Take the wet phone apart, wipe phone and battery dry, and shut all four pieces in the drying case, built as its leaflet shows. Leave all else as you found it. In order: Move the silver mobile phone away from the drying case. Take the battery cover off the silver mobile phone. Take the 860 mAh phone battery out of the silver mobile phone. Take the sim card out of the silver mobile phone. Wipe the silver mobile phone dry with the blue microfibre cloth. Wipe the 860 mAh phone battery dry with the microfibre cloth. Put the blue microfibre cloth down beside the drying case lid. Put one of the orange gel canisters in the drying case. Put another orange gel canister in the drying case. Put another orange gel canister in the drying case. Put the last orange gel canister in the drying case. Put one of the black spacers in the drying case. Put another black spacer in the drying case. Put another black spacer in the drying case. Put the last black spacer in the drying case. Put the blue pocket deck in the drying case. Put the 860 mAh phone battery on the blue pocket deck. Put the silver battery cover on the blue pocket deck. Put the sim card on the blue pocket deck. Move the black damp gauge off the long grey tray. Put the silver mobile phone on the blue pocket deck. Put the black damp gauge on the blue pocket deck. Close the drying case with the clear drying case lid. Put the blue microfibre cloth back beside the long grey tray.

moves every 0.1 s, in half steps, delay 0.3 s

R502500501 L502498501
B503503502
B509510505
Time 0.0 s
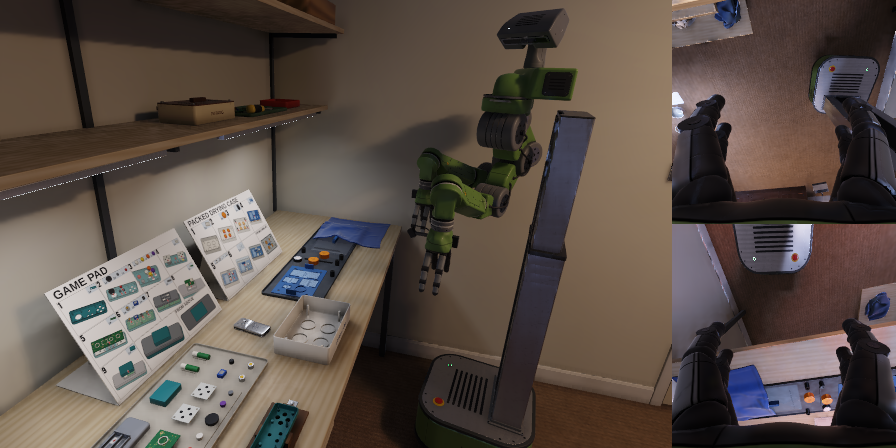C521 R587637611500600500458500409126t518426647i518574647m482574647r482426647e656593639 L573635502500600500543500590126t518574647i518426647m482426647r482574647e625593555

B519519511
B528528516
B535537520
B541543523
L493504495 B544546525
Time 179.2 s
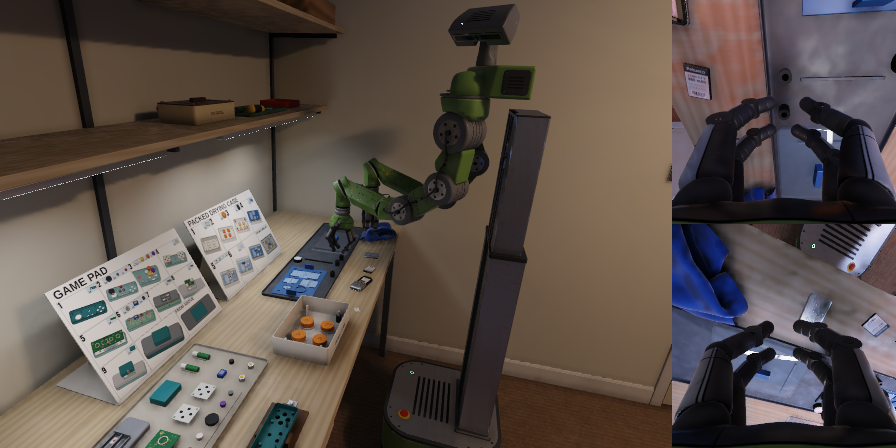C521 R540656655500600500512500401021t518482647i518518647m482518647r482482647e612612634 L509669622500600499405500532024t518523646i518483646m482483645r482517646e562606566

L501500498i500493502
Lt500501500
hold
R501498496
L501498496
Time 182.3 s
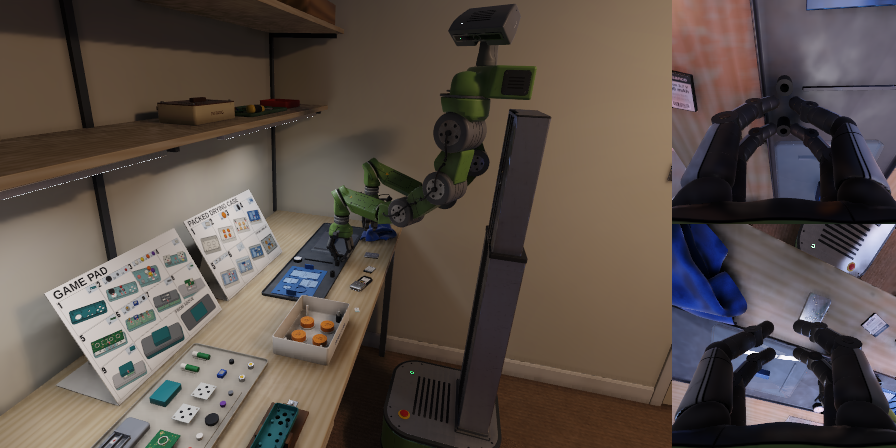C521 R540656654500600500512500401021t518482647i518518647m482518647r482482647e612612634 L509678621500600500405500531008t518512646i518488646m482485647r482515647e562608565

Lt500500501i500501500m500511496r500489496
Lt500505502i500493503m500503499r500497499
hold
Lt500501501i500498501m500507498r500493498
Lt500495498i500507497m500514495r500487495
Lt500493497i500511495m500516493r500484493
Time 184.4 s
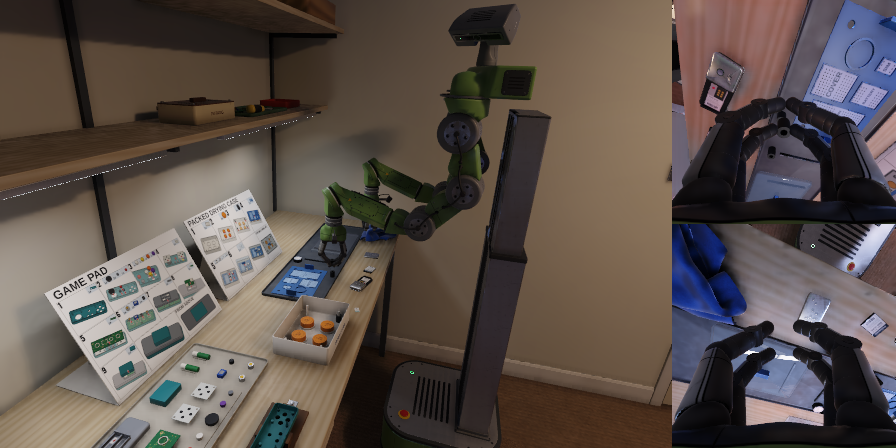C521 R540656654500600500512500401021t518482647i518518647m482518647r482482647e612612634 L500663571500600502400500492004t518511645i518491644m482485646r482515646e571611544

L479490369497470501500t500494497i500509496
L479490369496470499500m500515494
L478490371496472499500t500503502i500496502m500506498r500494498
L481496387497474501500t500505502i500494503m500503499r500497499
L486502408497478501500
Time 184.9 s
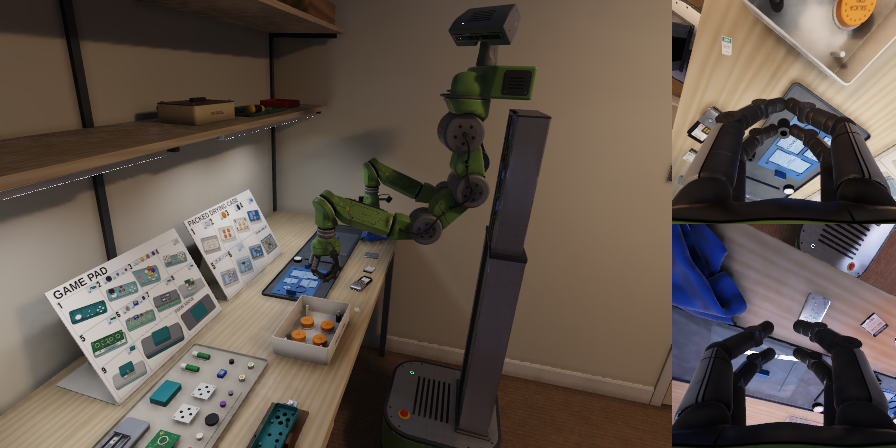C521 R540656654500600500512500401021t518482647i518518647m482518647r482482647e612612634 L494660538500600501406501466000t518508643i518495642m482486646r482514646e570610537

L492510444t500499499i500502499m500509496r500491496
L498516476497496501500t500493497i500510496m500515494r500484494
L502512494i500510495m500516494
Lm500515494r500485494
Lt500499500i500501499m500511496r500489496
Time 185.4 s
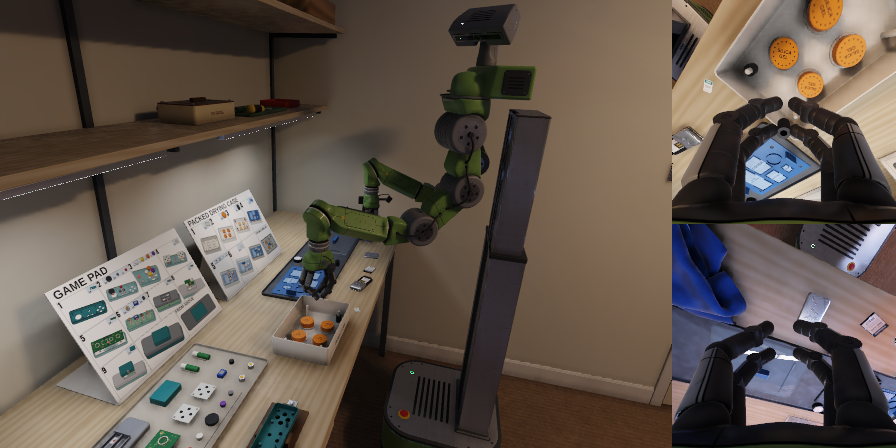C521 R539656654500600500512500401021t518482647i518518647m482518647r482482647e612612634 L490662518500600501412501452000t518509644i518494643m482486645r482514646e565609533

L502500501t500505502i500493502m500503499r500497499
Li500493503
Lt500503501i500496502m500504499r500496498
Lt500496498i500505498m500511496r500489495
Lt500492497i500511495m500516494r500484493
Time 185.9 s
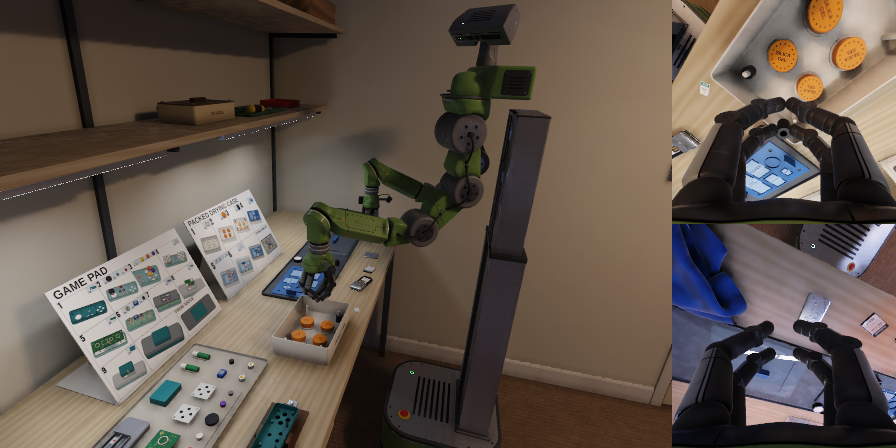C521 R540656654500600500512500401021t518482647i518518647m482518647r482482647e612612634 L490662518500600500412500452004t518511645i518491644m482485646r482514646e565610533

Lr500485494
Lm500515494
Lt500502501i500498501m500507497r500493498
Lt500505502i500494503m500502499r500497500
hold
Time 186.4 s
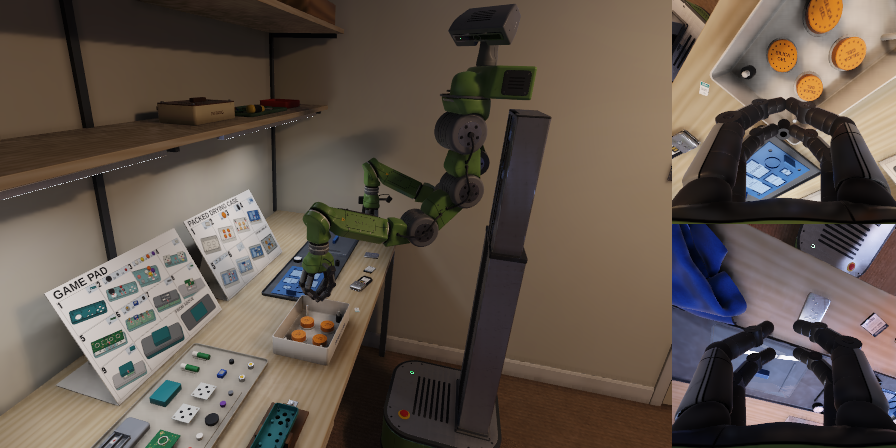C521 R540656654500600500512500401021t518482647i518518647m482518647r482482647e612612634 L490662518500600500412500452000t518508643i518495642m482487646r482513645e565610533

Lt500501500i500499500m500507497r500492497
L504498501t500494497i500508496m500514494r500486494
L503498503t500493497i500510495m500515494r500485493
hold
Lt500498499i500503499m500512495r500488495
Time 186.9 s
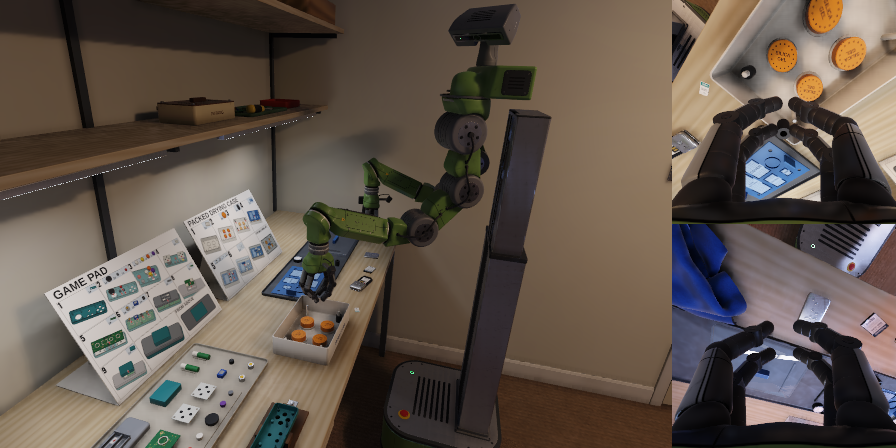C521 R540656654500600500512500401021t518482647i518518647m482518647r482482647e612612634 L490662518500600500412500452002t518510644i518493644m482486645r482513646e565610533

Lt500505502i500493503m500502500r500498500
hold
Lr500497499
Lt500498500i500503499m500508497r500492497
Lt500493497i500510496m500515494r500486494
Lt500492497i500511495r500485494
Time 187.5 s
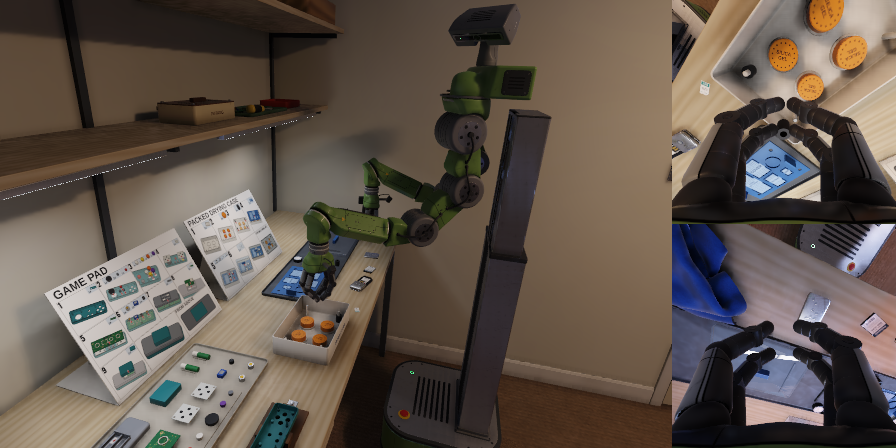C521 R540656654500600500512500401021t518482647i518518647m482518647r482482647e612612634 L490662518500600500412500452006t518512645i518490645m482486646r482514646e565610533

hold
Lt500499500i500501499m500510496r500490496
L496504501t500505501i500493502m500502499r500498499
L485514499t500505501
L477522498t500503501i500497502m500504499r500495499
L477526500t500496499i500506498m500511496r500489496
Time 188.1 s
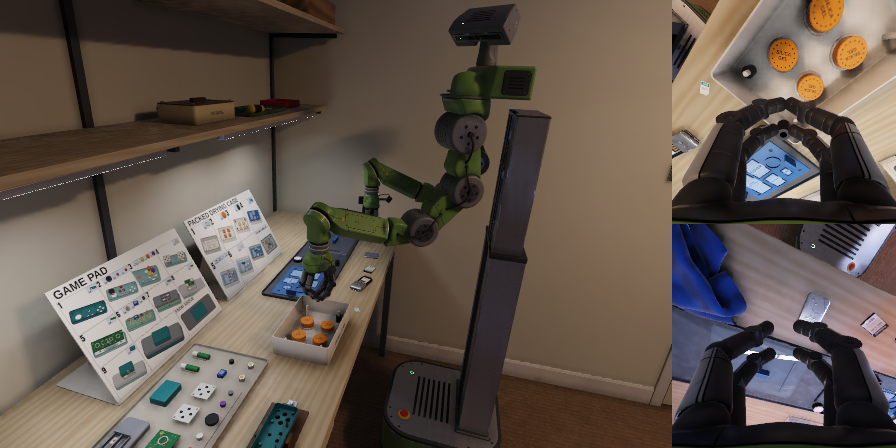C521 R540656654500600500512500401021t518482647i518518647m482518647r482482647e612612634 L490662518500600500412500452000t518508644i518495643m482487646r482513646e565610533

L483524500500500500500t500492497i500511496m500515494r500485494
L494518500
L500510500t500496498
L504506501t500502501i500497501m500506498r500494498
Lt500505502i500493502m500502499r500498499
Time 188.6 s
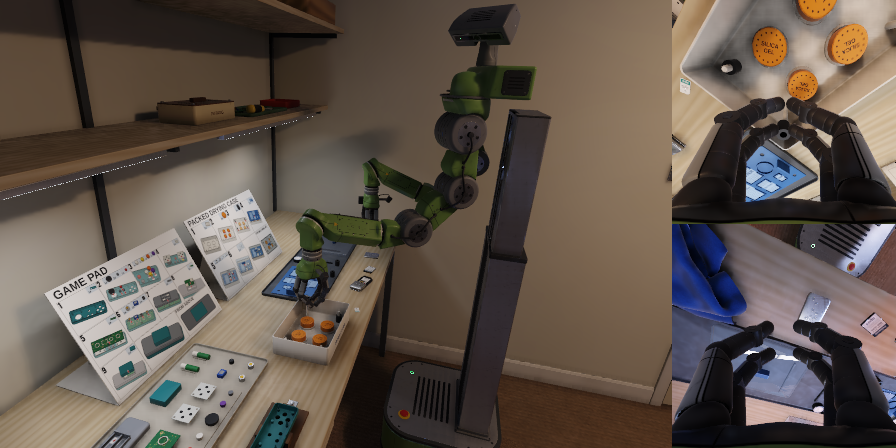C521 R539656654500600500512500401021t518482647i518518647m482518647r482482647e612612634 L484669518500600500412501452000t518508644i518495643m482487646r482513646e560610532

L503500499
Lt500499500i500501500m500507497r500492497
Lt500493497i500509496m500514494r500486494
L502498501i500510496m500515494r500485494
Lm500514494
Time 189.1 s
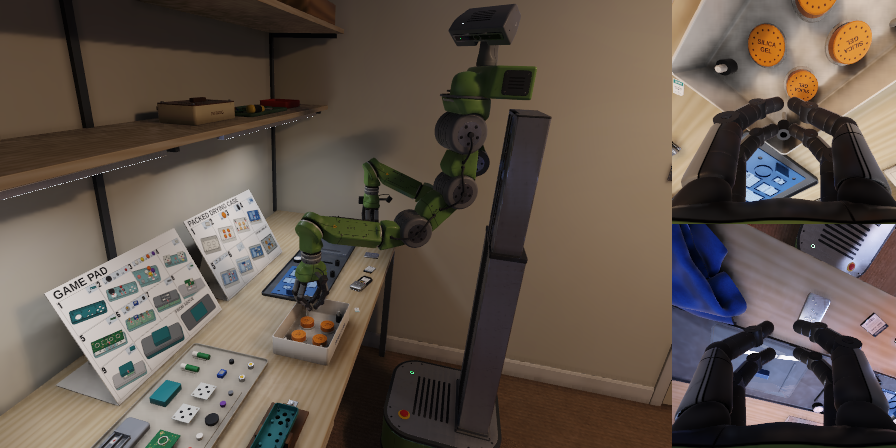C521 R540656654500600500512500401021t518482647i518518647m482518647r482482647e612612634 L485670518500600500412500452006t518512645i518490644m482486646r482514646e560610532

Lr500487494
Lt500501500i500501500m500509497r500491496
Lt500506502i500492503m500500499r500500499
Lt500510503i500487504m500495501r500505501
Li500487503m500494501r500506501
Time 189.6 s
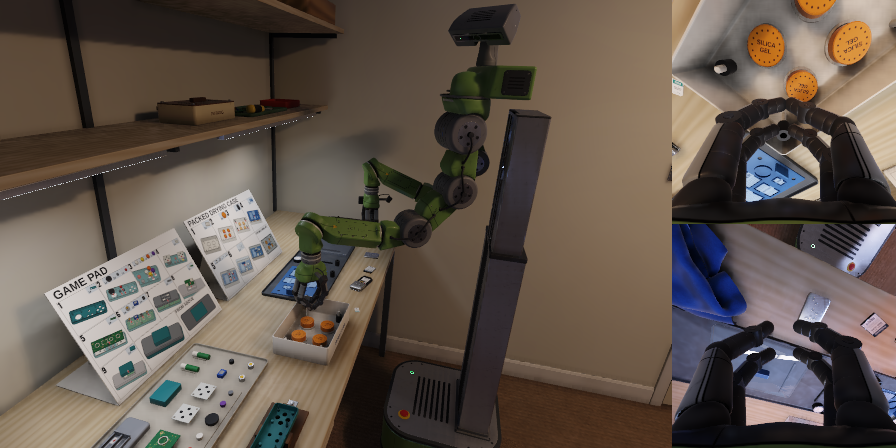C521 R540656654500600500512500401021t518482647i518518647m482518647r482482647e612612634 L485670518500600500412500452000t518508644i518495642m482487645r482513645e560610532

Lt500506501i500492502m500494501r500506501
Li500496501m500497501r500503501
Lt500501500
hold
Lr500499500
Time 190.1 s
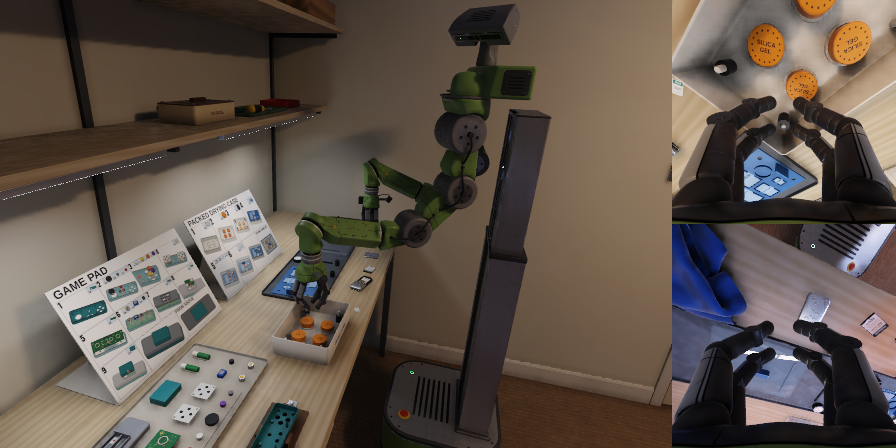C521 R540656654500600500512500401021t518482647i518518647m482518647r482482647e612612634 L485670518500600500412500452020t518518646i518482646m482481646r482519646e560610532

hold
L502494501t500502500i500498500m500499500r500501500
L501468503
L504444508500496500500
L509442529500482500500e502490507
L515456554500466500500e510496514
L523478585501448498500
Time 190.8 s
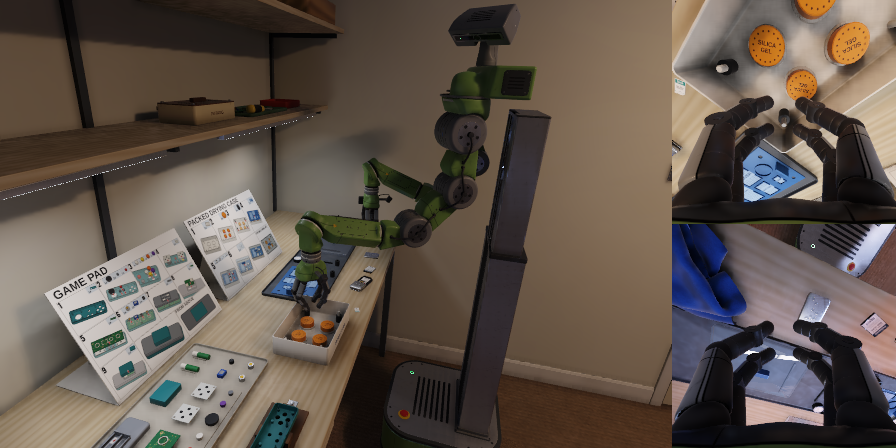C521 R539656654500600500512500401021t518482647i518518647m482518647r482482647e612612634 L484666518500600500412500452025t518520646i518480647m482480647r482520647e560609532

L527496608501432498500
L528506616501426498500
L529508619502426501500
L529510619502426501500
L530510617503426499500
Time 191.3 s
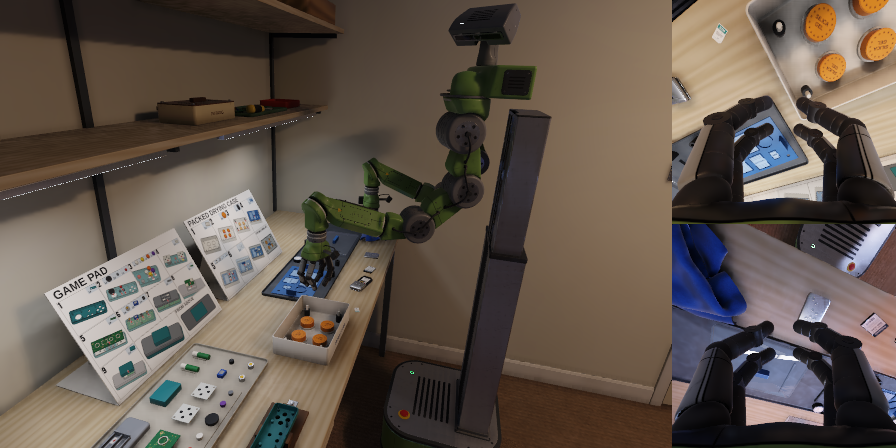C521 R540656654500600500512500401021t518482647i518518647m482518647r482482647e612612634 L489659537500600499441500420025t518521646i518480647m482480647r482520647e566608538

L528508616503426499500
L528508618502426501500
L529508619502426501500
L530508617502426501500
L530508617502426501500
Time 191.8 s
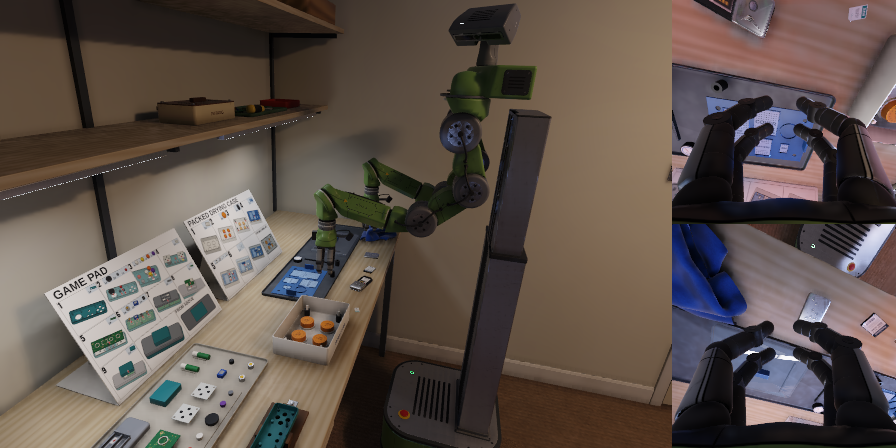C521 R540656654500600500512500401021t518482647i518518647m482518647r482482647e612612634 L496661568500600499504499400025t518521646i518480647m482480647r482520647e569605545

L529508619504426501500
L529506619504426499500e480488548
L527506614503428499500e477486551
L524510594502438501500e481488546
L517514570502454501500
